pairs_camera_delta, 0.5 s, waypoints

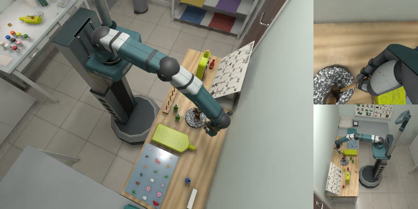R 303 123 1015, -20 -27 94, 20 93 31, 0, tips 15 39 124, 21 51 125, 4 52 126. Base. Camera 1163, -6 -40 -91

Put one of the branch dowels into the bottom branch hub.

position x=-3 y=+0 z=+9 rotation rx=-0.1 ry=+0.0 rz=-0.1 thumb thumb_x=+0 thumb_y=+4 thumb_z=-1 index index_x=+0 index_y=-2 index_z=-1 middle middle_x=+0 middle_y=-3 middle_z=-1 | base forward=+0 left=+0 turn_left=+0.0
